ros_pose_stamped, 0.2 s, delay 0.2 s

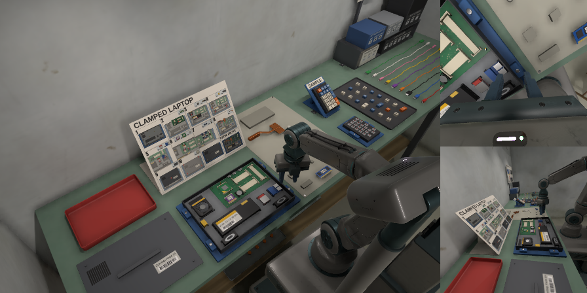R 306 27 81, 0 0 -100, -49 -87 0, 39. Base. Camera -131 597 986, 58 -37 -73, -56 -83 -2
pose: {position: {x: 0.3064, y: 0.0274, z: 0.0807}, orientation: {x: -0.968, y: 0.252, z: -0.002, w: 0.000}}
gripper: {position: 0.0390}
base: {forward: 0.0000, left: 0.0000, turn_left: 0.000}

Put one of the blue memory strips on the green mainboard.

pose: {position: {x: 0.3000, y: -0.0298, z: 0.0807}, orientation: {x: -0.916, y: 0.402, z: -0.002, w: -0.001}}
